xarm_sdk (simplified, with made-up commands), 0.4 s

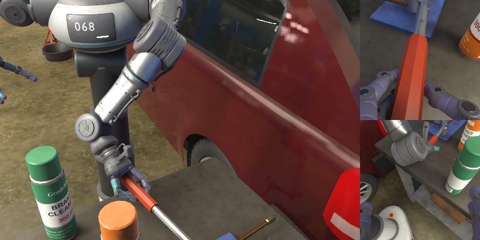R 278 -136 1141, 29 69 -66, 93 -36 3, 83, tips 0 -50 96, 8 49 97, -8 49 97. L 423 94 953, 63 48 -61, 64 -76 7, 6, tips 0 4 93, 8 -20 99, -8 -7 96. Camera 922 135 1448, -84 8 -53, 10 100 0
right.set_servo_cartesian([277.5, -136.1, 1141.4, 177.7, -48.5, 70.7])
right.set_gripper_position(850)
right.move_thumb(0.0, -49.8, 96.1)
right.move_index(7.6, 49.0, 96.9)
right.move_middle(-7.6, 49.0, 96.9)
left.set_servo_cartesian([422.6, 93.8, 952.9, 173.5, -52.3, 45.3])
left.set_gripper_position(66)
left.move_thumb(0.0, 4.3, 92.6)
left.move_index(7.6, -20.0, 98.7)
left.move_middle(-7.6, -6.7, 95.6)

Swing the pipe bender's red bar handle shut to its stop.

right.set_servo_cartesian([278.1, -137.1, 1141.1, 177.8, -48.6, 70.7])
left.set_servo_cartesian([430.2, 85.6, 955.8, 172.7, -52.4, 46.9])
left.set_gripper_position(0)
left.move_thumb(0.0, -3.9, 87.0)
left.move_index(7.6, 7.0, 88.0)
left.move_middle(-7.6, 7.0, 89.4)
